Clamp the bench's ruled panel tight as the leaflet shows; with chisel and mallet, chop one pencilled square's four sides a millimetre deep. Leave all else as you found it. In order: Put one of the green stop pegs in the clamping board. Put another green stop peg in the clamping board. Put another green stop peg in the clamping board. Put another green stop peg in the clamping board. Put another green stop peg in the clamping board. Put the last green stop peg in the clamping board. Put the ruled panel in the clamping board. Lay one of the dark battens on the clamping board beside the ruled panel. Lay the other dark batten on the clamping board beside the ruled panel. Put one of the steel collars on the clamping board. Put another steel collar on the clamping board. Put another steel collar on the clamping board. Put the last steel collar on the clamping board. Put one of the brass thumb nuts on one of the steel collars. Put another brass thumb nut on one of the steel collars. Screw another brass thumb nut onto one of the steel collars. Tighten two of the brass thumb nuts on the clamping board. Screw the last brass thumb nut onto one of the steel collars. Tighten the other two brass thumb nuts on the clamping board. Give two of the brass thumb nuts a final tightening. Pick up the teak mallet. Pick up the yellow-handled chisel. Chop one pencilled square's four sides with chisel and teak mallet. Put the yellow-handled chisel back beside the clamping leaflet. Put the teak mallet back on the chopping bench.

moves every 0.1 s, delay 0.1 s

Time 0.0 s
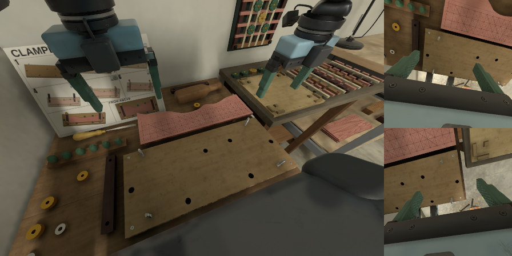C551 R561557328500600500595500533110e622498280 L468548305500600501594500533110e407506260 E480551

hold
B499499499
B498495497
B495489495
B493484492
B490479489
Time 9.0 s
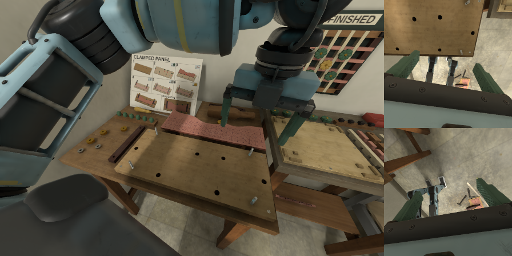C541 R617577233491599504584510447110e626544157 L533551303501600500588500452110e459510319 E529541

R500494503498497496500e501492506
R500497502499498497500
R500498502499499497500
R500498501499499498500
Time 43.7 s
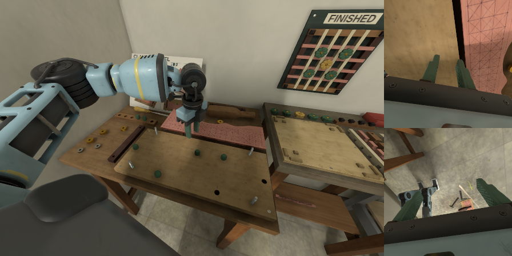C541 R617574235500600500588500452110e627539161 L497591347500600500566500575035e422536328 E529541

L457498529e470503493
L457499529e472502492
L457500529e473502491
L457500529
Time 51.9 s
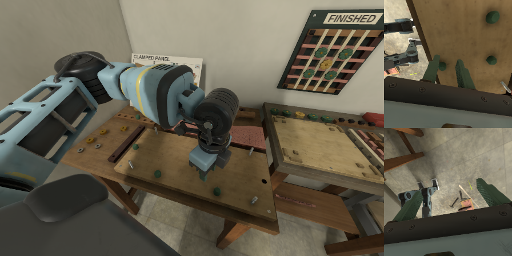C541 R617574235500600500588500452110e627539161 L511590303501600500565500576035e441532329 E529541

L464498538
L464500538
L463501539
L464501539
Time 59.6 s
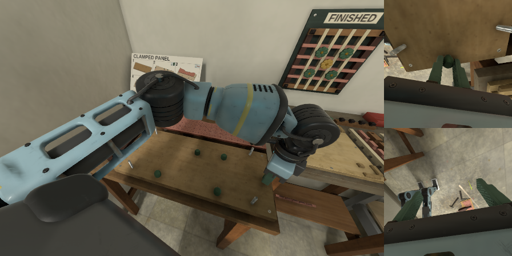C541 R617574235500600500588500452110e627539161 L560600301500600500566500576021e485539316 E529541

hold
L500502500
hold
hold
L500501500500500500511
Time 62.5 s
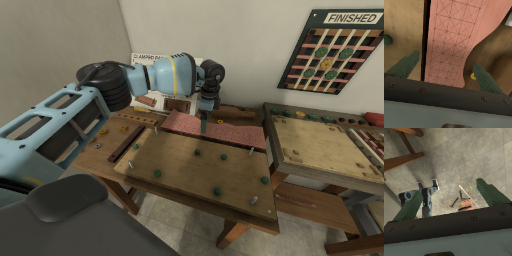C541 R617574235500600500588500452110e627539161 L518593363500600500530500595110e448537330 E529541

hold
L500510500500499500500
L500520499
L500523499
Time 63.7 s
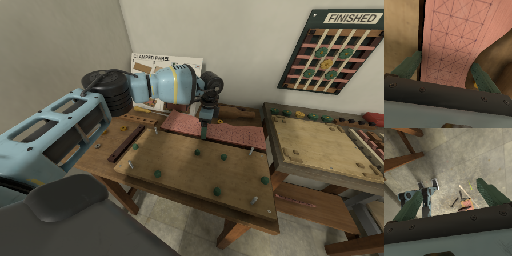C541 R617574235500600500588500452110e627539161 L518602362500600501528499596100e448542330 E529541

L500499500500501500490
L500499500500500500490
hold
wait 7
L500482500
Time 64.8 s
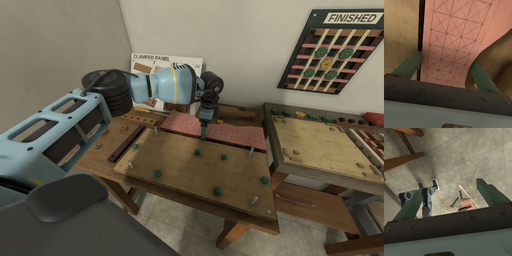C541 R617574235500600500588500452110e627539161 L518602362500600501529499596100e448542330 E529541

L499467497
L494464484
Re500500499 L486471470e475481499
L479482459e467484499
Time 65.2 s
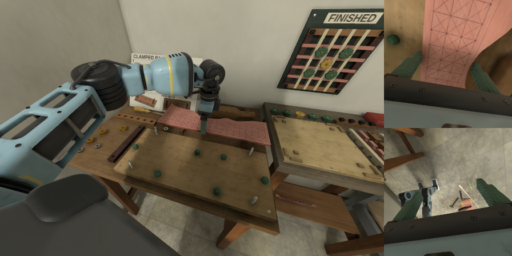C541 R617574235500600500588500452110e627539161 L516591357500600501529499596100e445537330 E529541

L476493452499501500500
L475499448
L476499448
L476499448
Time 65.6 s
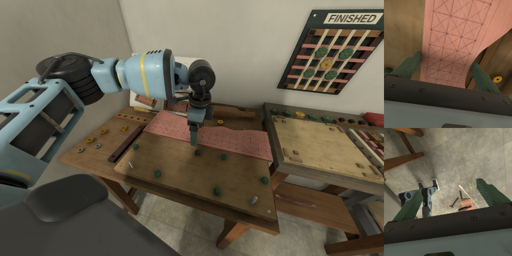C542 R617574235500600500588500452110e627539161 L506588337500600501529499596100e431533329 E529541

L476501450e476495495
L481507459
L487511471
L493509485
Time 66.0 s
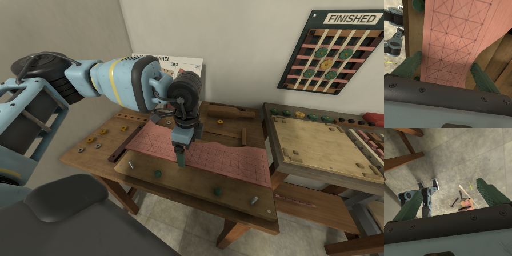C541 R617574235500600500588500452110e628539161 L497590319500600501530499596100e421532328 E529541

hold
hold
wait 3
L500500500
hold
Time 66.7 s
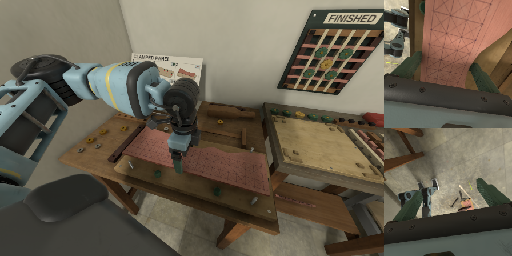C541 R617574235500600500588500452110e627539161 L496592316500600500530500596100e420533327 E529541

hold
hold
L501505500
L501511501500499499500
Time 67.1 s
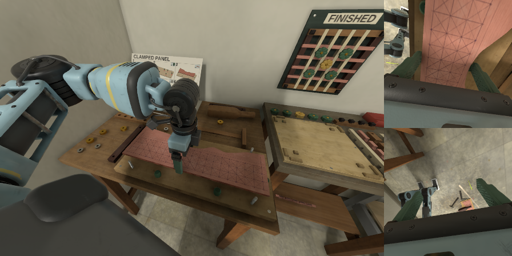C541 R617574235500600500588500452110e627539161 L496593316500600500530500596100e420533328 E529541

L501513501
L500512500
L500511499
L500510500
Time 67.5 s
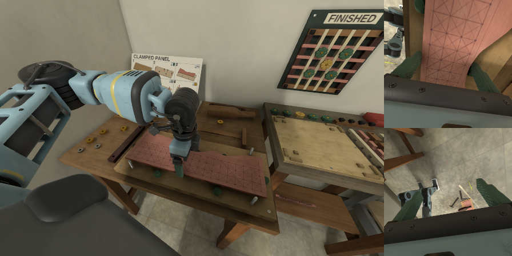C541 R617574235500600500588500452110e627539161 L496598316500600500529500596100e420536328 E529541

L500509500
L500508500
L500508500
L500508500
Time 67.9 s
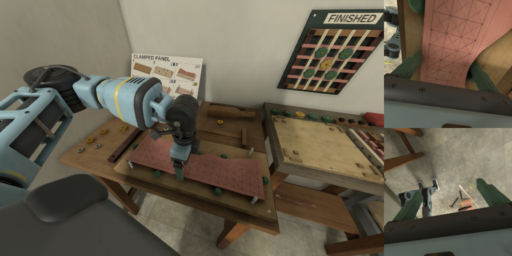C541 R617574235500600500588500452110e627539161 L496602316501600500529500596100e420538328 E529541

L500505500
hold
hold
L500499500500500500500
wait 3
L500500500500500500510
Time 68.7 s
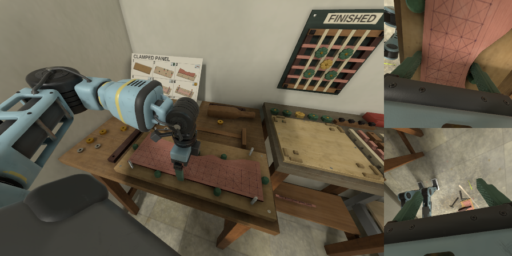C541 R617574235500600500588500452110e627539161 L496604317501600501529499596100e420539328 E529541

hold
hold
hold
L500497500
L500488499
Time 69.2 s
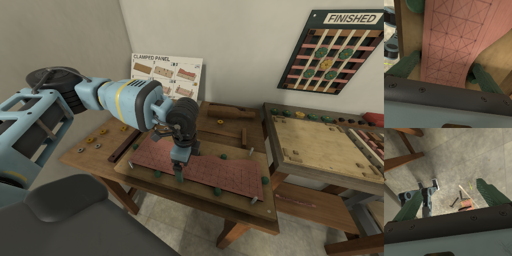C541 R617574235500600500588500452110e627539161 L496604317501600501529499596110e420539328 E529541

L500481499
L500479500
L500483500
L500491500
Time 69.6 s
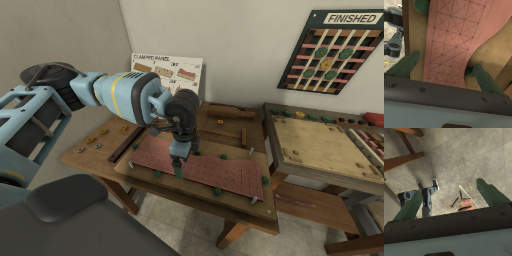C541 R617574235500600500588500452110e627539161 L496597316501600501529499596110e420536328 E529541

hold
hold
hold
B502501494
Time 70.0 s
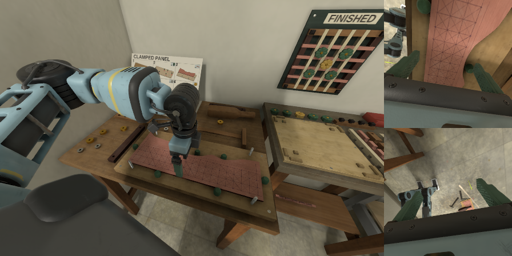C541 R617574235500600500588500452110e627539161 L496595316501600501529499596110e420535328 E529541

B506504482
L500500501 B512508467
B517511453
B521513442
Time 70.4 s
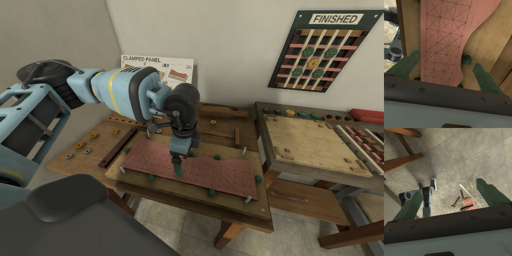C541 R617574235500600501588500452110e628539163 L496594317501600501529499596110e418536326 E529541

B524514434
B526515429
B527515428
B526515429
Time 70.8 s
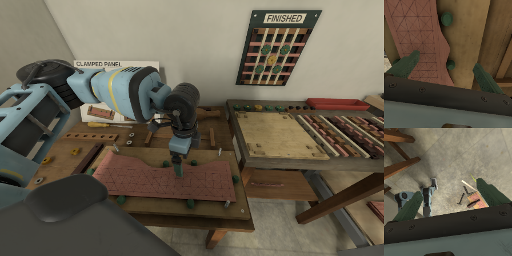C541 R617574235500600501588500452110e629539163 L496594317501600501529499596110e416535324 E529541

B524514435
B521512443
B516510455
B511507468
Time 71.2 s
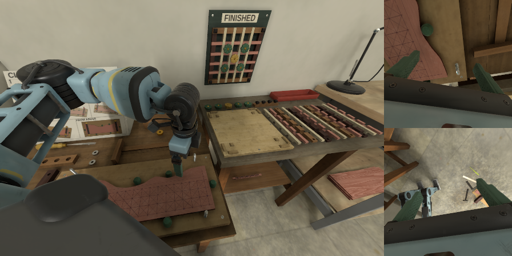C542 R617574235500600500588500452110e628539162 L496595316500600500529499596110e418535325 E529541

L500500499500500500500 B506504483
hold
hold
hold
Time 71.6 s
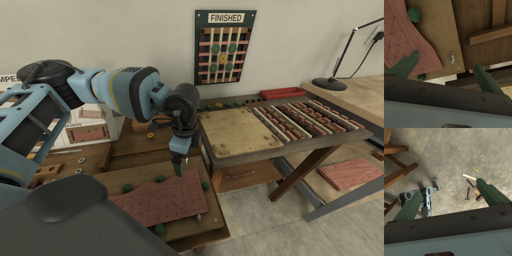C541 R617574235500600500588500452110e627539161 L496595317500600500529500596110e420536328 E529541

hold
hold
L499486504500498500460
L496472510500496500460
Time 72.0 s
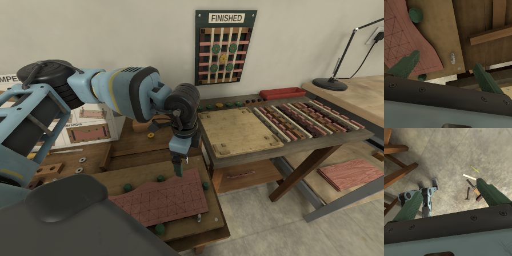C542 R617574235500600500588500452110e627539161 L496593317500600500528500596102e419535328 E529541

L491468522500494500460
L485473533500492500460
L482484543500492500469
L480494548500493500500e485499495
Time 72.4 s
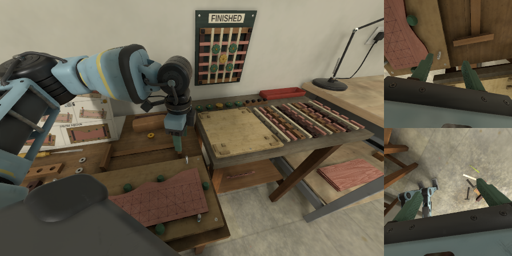C541 R617574235500600500588500452110e627539161 L491582328501600500519500598052e415532326 E529541

L479499549500494501500e488500496
L479500549500494501500
L480501549500493500500
L480501549501493500500
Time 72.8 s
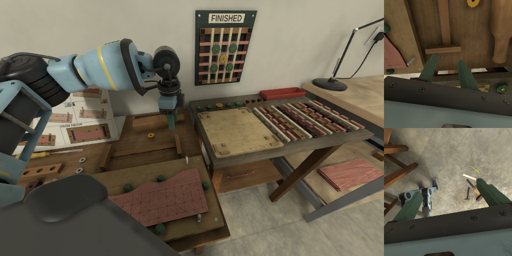C541 R617574235500600500588500452110e627539161 L482581352500600499508501600042e410533325 E529541

L479500549501494500500
L479500549501494501500
L480501549500493501500
L480502549500493500500
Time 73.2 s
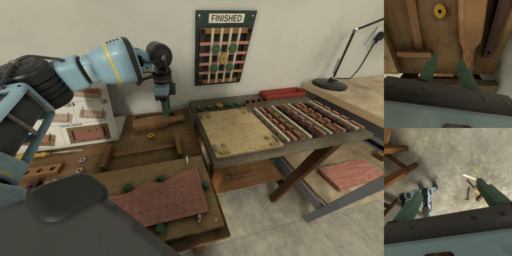C541 R617574235500600500588500452110e627539161 L474581370500600500499500600042e411534325 E529541

L480504549501493500500
L481509547501493500500
L484521541501493501500
L487532533501493501500
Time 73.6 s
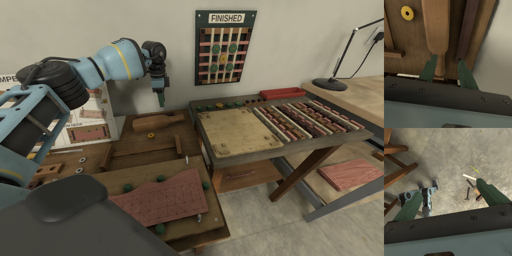C541 R617574235500600500588500452110e627539161 L465584391501600499488501599042e419536328 E529541

L492536521501493500500
L497531510501495500500
L500518503
L501506501
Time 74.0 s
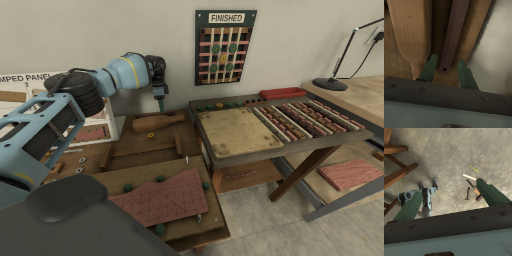C541 R617574235500600500588500452110e627539161 L462597398500600499480501598042e426542330 E529541

hold
hold
L495507499
L489513497500499500500
L486516497
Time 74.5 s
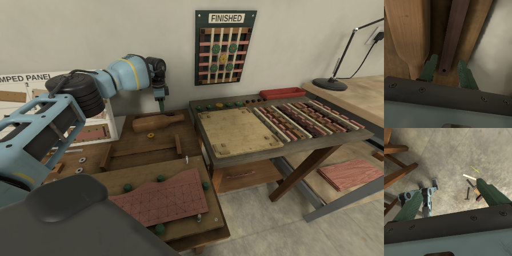C541 R617574235500600500588500452110e627539161 L461599398500600500480500598042e426544330 E529541

L489516497e488503497
L494515498
L498512500
L499508500
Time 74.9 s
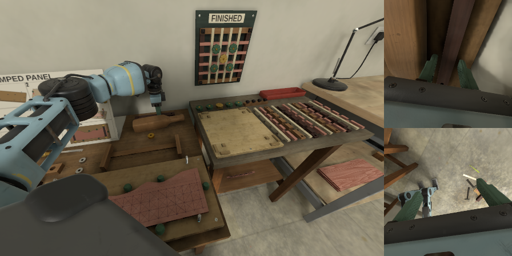C541 R617574235500600500588500452110e627539161 L457606397500600500479500598042e421546329 E529541

L500503500
hold
L500499500501500500460
L500500500501500500460
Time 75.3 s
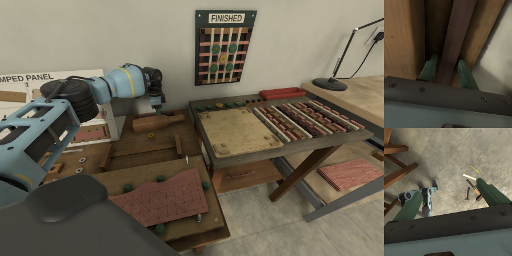C541 R617574235500600500588500452110e627539161 L456608397500600500479500598042e421547329 E529541

L500500500500500500462
hold
hold
hold
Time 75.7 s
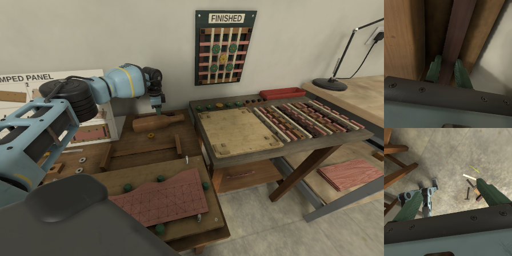C541 R617574235500600500588500452110e627539161 L456608397500600500479500598027e421546329 E529541

L500486500
L501471499500502500500
L501459498500507500500
L502457496500512500500
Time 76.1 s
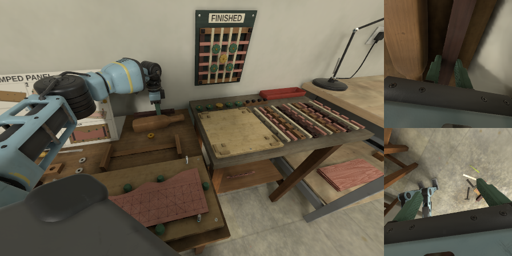C541 R617574235500600500588500452110e627539161 L457600397500600500482500598027e420544329 E529541

L504461490500515500500
L508470483499516500500
L512482473499515500500
L515491465500515500500
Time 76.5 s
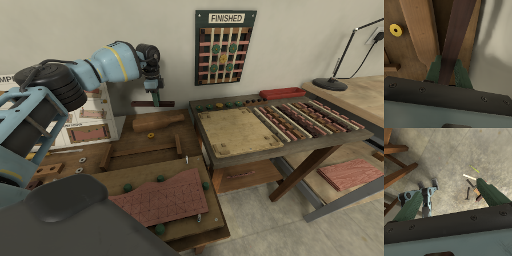C541 R617574235500600500588500452110e627539161 L460584389500600500507500600027e415537327 E529541

L517497461500515500500
L519499459499515500500e485496494
L520500458499515500500
L519501457499515500500
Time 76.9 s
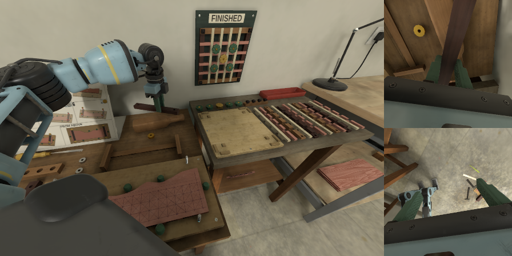C541 R617574235500600500588500452110e627539161 L467583374500600501526499596027e409536325 E529541

L519500458499515500500
L519500458499515500500
L520500458499515499500
L519500458499515499500
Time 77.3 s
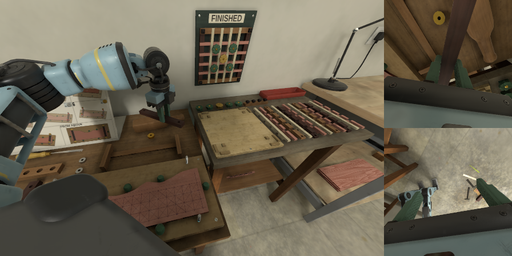C541 R617574235500600500588500452110e627539161 L475583356500600501548500588027e405536323 E529541

L519500458500515500500e504496501
L519500458500515500500e507495502
L519500458499515500500e509495503
L519500459499515500500
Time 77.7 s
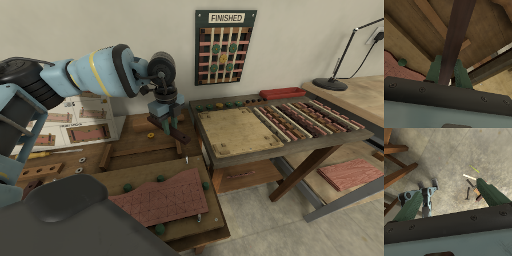C541 R617574235500600500588500452110e627539161 L483583338500600501566499575027e407534324 E529541

L519500459500516500500
L518500458500516500500
L518500458499515500500
L519500458499515500500e525492505
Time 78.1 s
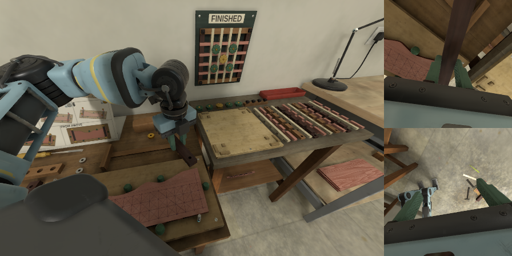C541 R617575235500600500588500452110e627539161 L491584320500600501582499557027e413533326 E529541

L519500459499515500500
L518500459500515500500
L517502461500515500500
L516506464499515500500
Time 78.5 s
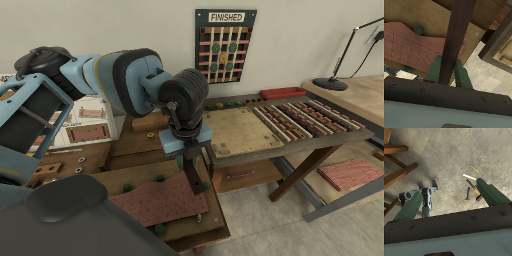C541 R617574235500600500588500452110e627539161 L499584300500600501594500535027e428529328 E529541

L512513473499513500500
L508518484500510499500
L503513493500506499500
L501504498
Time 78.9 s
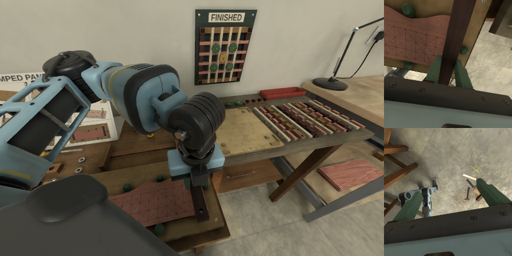C541 R617574235500600500588500452110e627539161 L503589292500600500598500520027e436532329 E529541

hold
L500500500
hold
L500501501
L501502501500499500500
L501503501
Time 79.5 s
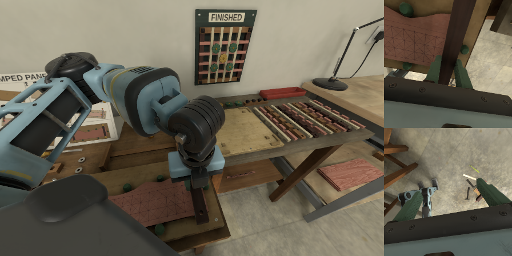C541 R617574235500600500588500452110e627539161 L503590292500600500598500520027e436532329 E529541

L501504500
L501504500
L500506500e500498500
L500510500e502502500
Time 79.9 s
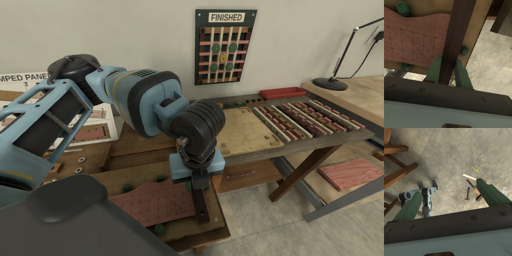C541 R617574235500600500588500452110e627539161 L504592292500600500598499521027e436533329 E529541

L499516500e502509501
L499523500e502512502
L499529500
L499521500
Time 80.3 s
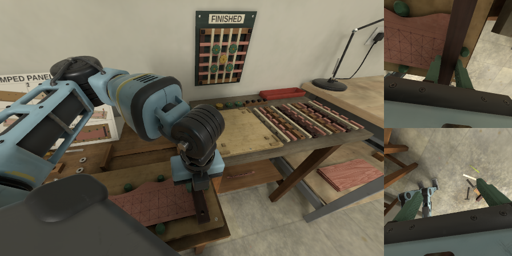C541 R617574235500600500588500452110e628539161 L504595292501600501598499521028e437534330 E529541

hold
hold
hold
L499504500
L499496500
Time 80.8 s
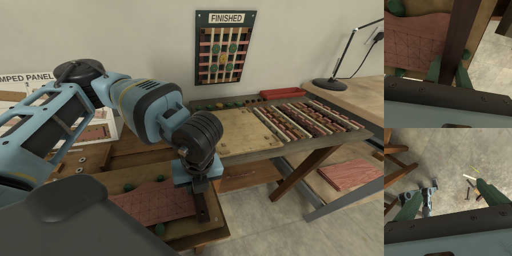C541 R617574235500600501588500452110e627539161 L504597292501600501598499521028e437536330 E529541

L499488500
L499482499
L498484499500501501500
L498487499
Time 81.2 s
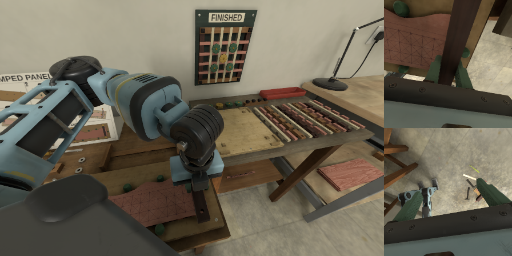C541 R617574235500600500588500452110e627539161 L504593292500600500598500521028e436533330 E529541

L498492499
hold
hold
hold
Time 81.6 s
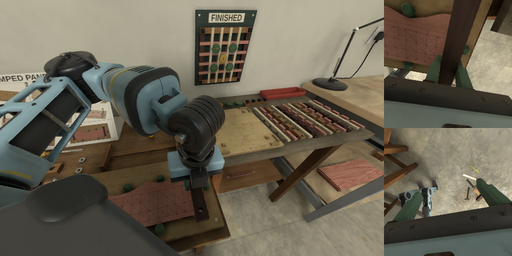C541 R617574235500600500588500452110e627539161 L503589291500600500598500520028e436532329 E529541

L504504500
L507508500
L506508500500499500500
L502505501
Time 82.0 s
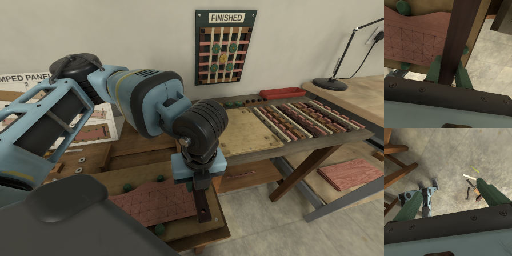C541 R617574235500600500588500452110e627539161 L505592291500600500598500520028e438533329 E529541

L500504500
L499506500
L500510500
L500514500
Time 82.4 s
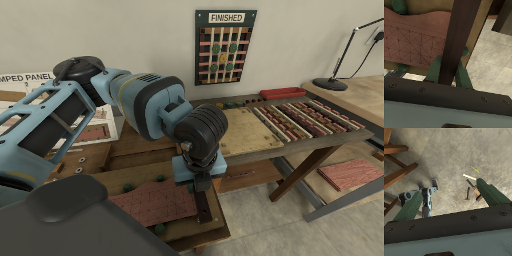C541 R617574235500600500588500452110e627539161 L505595292500600500598500521028e438535330 E529541

L500517499e502507501
L500517500e501507501
L500516500e501506501
Le501507501
